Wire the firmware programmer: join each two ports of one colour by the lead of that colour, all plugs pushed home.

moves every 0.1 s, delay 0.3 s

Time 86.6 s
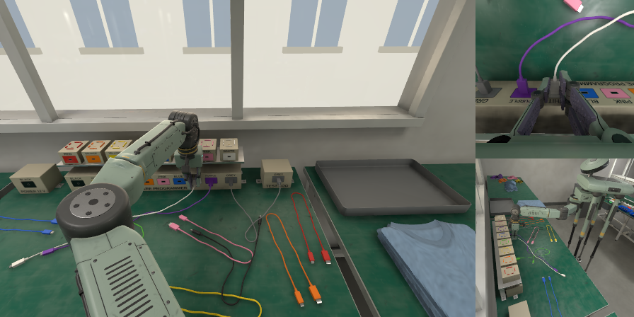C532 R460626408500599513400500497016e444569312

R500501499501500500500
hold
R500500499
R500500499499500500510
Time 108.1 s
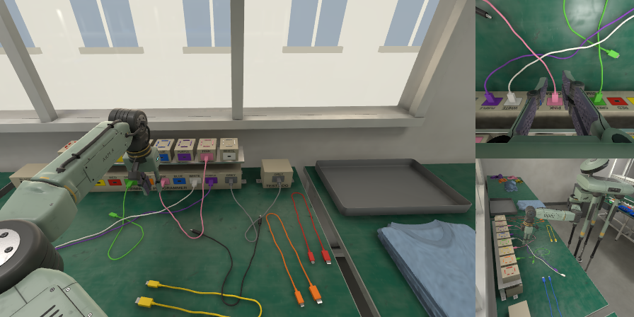C532 R431617389499599516400500498026e427567290

B500501500
B496504500
B490510500
B484517500
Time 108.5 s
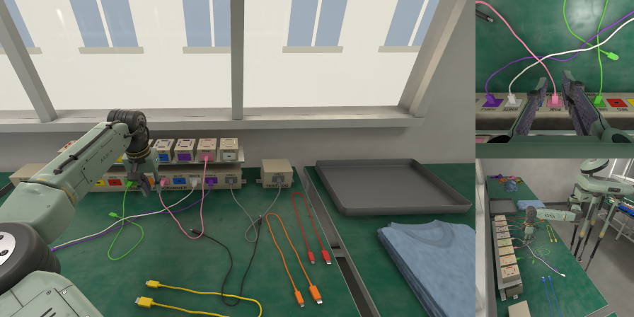C532 R431617389500599515400500498026e427567289

B478524500
B472530501
B468535501
B465538500
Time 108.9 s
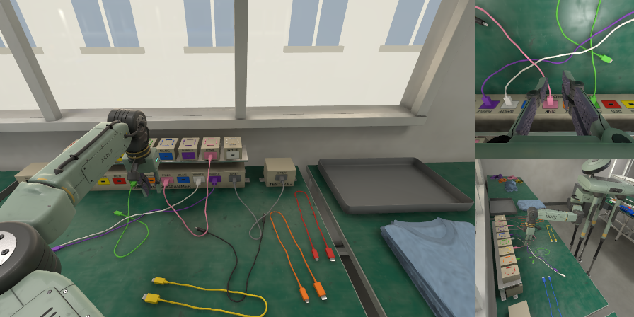C532 R431617389500599515400500498026e425567289

B465538500
B464539500
B466537500
B468534500
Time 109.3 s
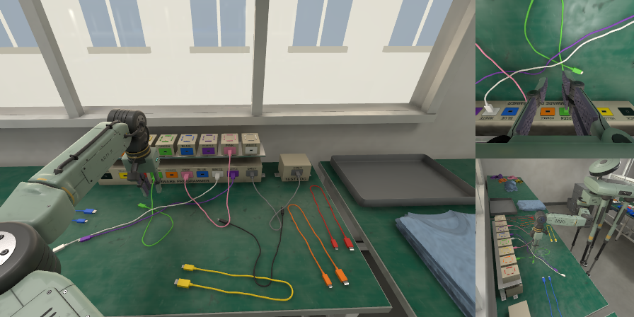C532 R431617389500599515400500498026e427567290

B471531501
B477525501
B482520500
B489512500
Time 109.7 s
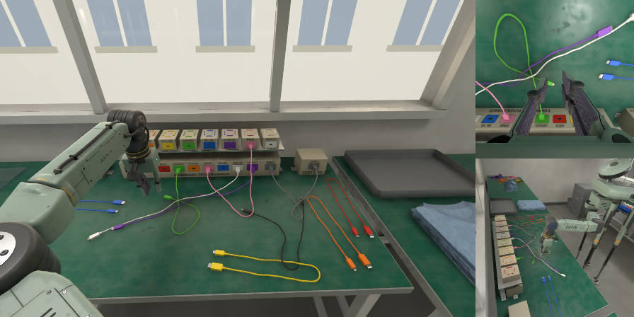C532 R431617388500599515400500498026e426567289

B495505500
hold
hold
hold
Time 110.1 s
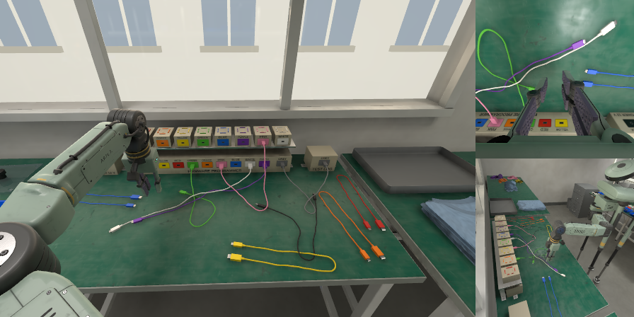C532 R431617389500599515400500498026e427567290

hold
hold
hold
R509501500500499500500
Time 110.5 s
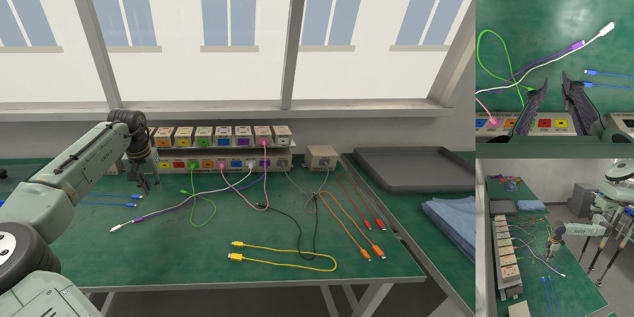C532 R431617389500599515400500498026e427567289

R521502499500497500510
R538503499499494500500
R550503498498490500500e507493509
R559501498498487500500e511489514
R560500498498484499500e513492517
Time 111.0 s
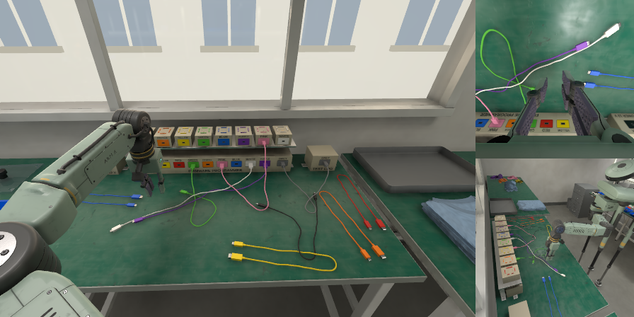C532 R435617388499599515400500496027e427567290

R560497498497482499500e517491521
R561494498497480498500e521489524
R559490499497479498500e524488525
R557488499497478498500e526489525
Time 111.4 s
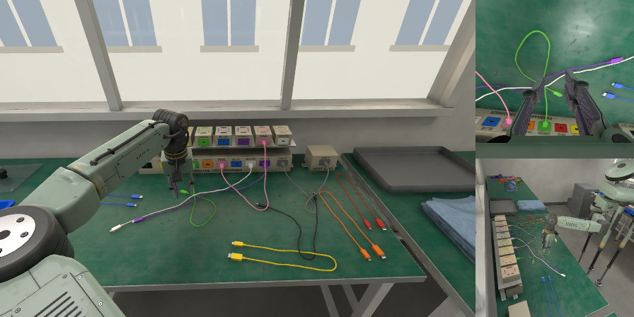C532 R459618388497599512403500477036e431564295

R558491498497478498500e527490524
R560495498497479498500e528493523
R559503498498480497500e529497524
R559510498498480497500e529502523
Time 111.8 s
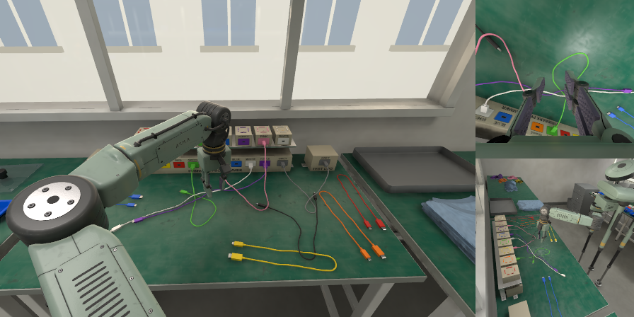C532 R485614387496600507415500448036e441559305

R558516498498482498500e530506523
R555520498499486498500e529509522
R547520499500490498500e524509517
R537516499500493498500e521508514
